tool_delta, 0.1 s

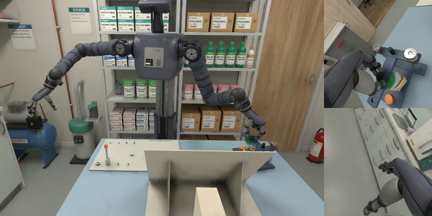R -675 430 1023, 0 100 0, -70 0 -71, 96, tips 15 -12 123, 21 106 124, 4 106 125, -13 107 122, -28 104 102. L 460 479 846, -1 100 1, -89 -1 45, 17, tips 15 -30 124, 24 -63 125, 6 -62 124, -10 -41 60, -21 -40 54. Base. Camera 615, 0 37 93, 100 -1 0

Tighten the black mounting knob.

R499500500t500500500 L499499496501500544485t502482494i499508498m500507497r500499497l500500498 B500500500
